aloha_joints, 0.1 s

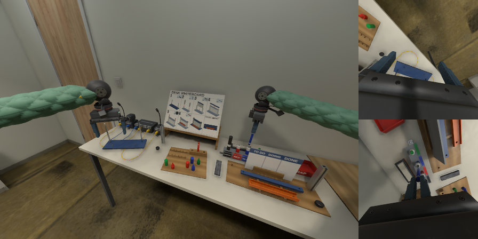R joints 90 83 -79 110 94 -100 -17, 631 -583 221, 0 1 -100, -70 71 1, 11. L joints 100 48 -87 111 -80 97 -116, 715 185 262, 0 0 -100, 0 100 0, 110. Torso joints 588. Base. Camera 150 -25 579, 88 -21 -43, -23 -97 0
[1.744, 0.830, -1.520, 1.932, -1.402, 1.692, -2.025, 1.00, 1.564, 1.453, -1.373, 1.927, 1.638, -1.744, -0.295, 0.10, 0.588, 0.000, 0.000, 0.000]

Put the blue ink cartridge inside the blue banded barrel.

[1.744, 0.830, -1.521, 1.931, -1.403, 1.692, -2.026, 1.00, 1.554, 1.456, -1.377, 1.929, 1.630, -1.735, -0.299, 0.08, 0.588, 0.000, 0.000, 0.000]
